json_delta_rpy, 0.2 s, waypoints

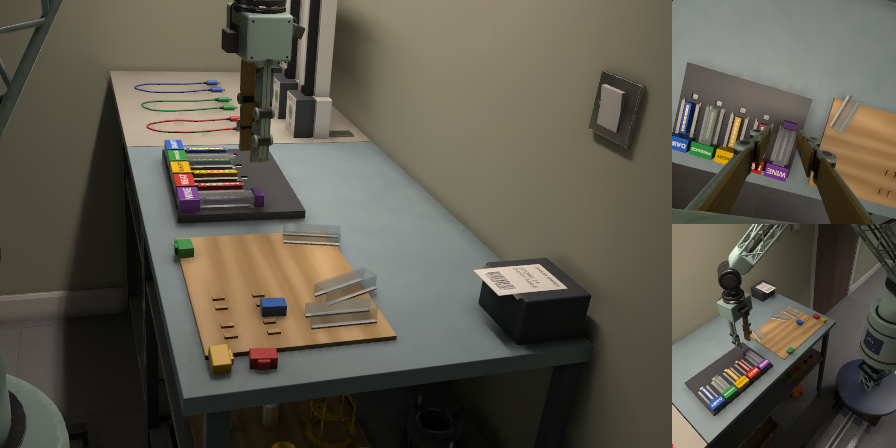R 819 -215 996, 2 0 -100, -90 -43 -2, 51. Base. Camera -480 -344 1438, 91 -2 -41, 1 -100 9

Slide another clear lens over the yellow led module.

{"arm": {"position": {"x": -46.4, "y": -30.4, "z": 3.0}, "rotation": {"roll": -0.4, "pitch": 1.4, "yaw": 2.5}}, "base": {"forward": -0.1, "left": -0.1, "turn_left": 0.0}}
